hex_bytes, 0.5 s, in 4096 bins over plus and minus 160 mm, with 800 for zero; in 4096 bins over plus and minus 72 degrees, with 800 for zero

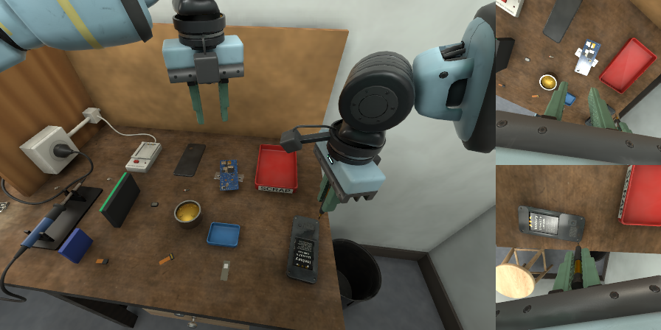R 143 322 230, -1 100 0, -15 0 99, 12. L -65 214 344, 0 100 0, 98 0 22, 32. Base. Head 8 45. Camera 410, 0 71 71, 100 0 0

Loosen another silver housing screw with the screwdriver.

8008038087FF7FE95CFFF800800800800800800B45800800800800800
